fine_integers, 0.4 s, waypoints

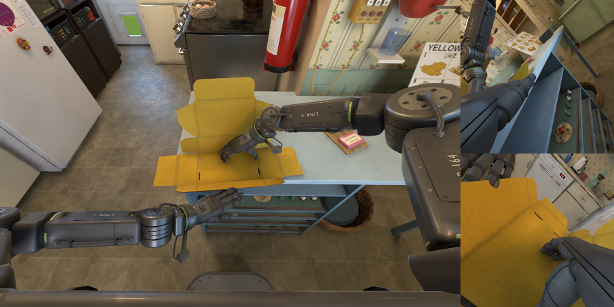R 521 -34 808, 0 1 -100, -9 100 1, 81, tips 13 -19 98, 18 97 99, 3 101 98, -11 100 96, -23 97 79. L 329 30 788, 17 -29 -94, -49 80 -34, 25, tips 47 -87 63, 22 -121 81, 4 -129 86, -15 -121 82, -32 -101 74. Base. Head 0 52. Camera 145 2 1344, 60 0 -80, 0 -100 0
52138,-3425,80797,-1412,31359,98,8060,1290,-1871,9822,1778,9654,9890,345,10116,9792,-1063,10036,9620,-2340,9698,7867,32934,3007,78770,-8177,28971,-5108,2512,4661,-8692,6264,2228,-12072,8143,375,-12855,8566,-1453,-12122,8195,-3248,-10136,7384,0,0,0,17,9086

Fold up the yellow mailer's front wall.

52098,-3586,79929,-1435,31400,2,8060,1292,-980,10232,1776,9359,10088,343,9620,10091,-1056,9999,9579,-2388,9705,7868,37776,2487,80738,-10271,28120,-4693,2486,4660,-8689,6266,2230,-12032,8188,378,-12854,8569,-1450,-12132,8183,-3328,-10309,7174,-7,2,0,9,9084
